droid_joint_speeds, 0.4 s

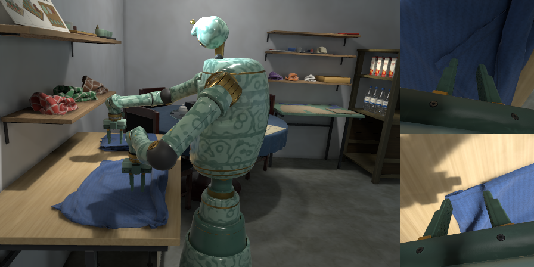R joints 63 38 -64 71 98 -104 -30, 549 -299 910, 1 1 -100, -100 0 -1, 50. L joints 50 38 -77 112 86 -107 15, 357 149 855, 0 0 -100, -100 -1 0, 30. Torso joints 392. Base. Camera 173 1282 1397, -5 -96 -26, -100 4 5

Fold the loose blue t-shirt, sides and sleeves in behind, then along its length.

[0.00, 0.00, 0.00, 0.00, 0.00, 0.00, 0.00, 0.54, -0.14, -0.06, -0.01, -0.21, -0.24, 0.21, -0.20, 0.72, 0.000, 0.000, 0.000, 0.000]
